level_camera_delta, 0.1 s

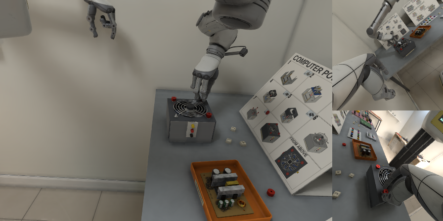R 156 327 676, -2 100 -4, -61 -4 -79, 11, tips 16 36 134, 25 63 134, 7 64 135, -11 44 69. L -226 166 832, 0 100 0, -100 0 9, 31, tips 13 -18 134, 16 -84 136, 7 -47 80, -11 -43 71. Base. Camera 438, 3 50 86, 100 -7 0

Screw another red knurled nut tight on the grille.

R500500499500543500489t501508498i500499500m500499500r500500497 L500500500500500500499t500500500i500500500m500500500r500500500 B500500500
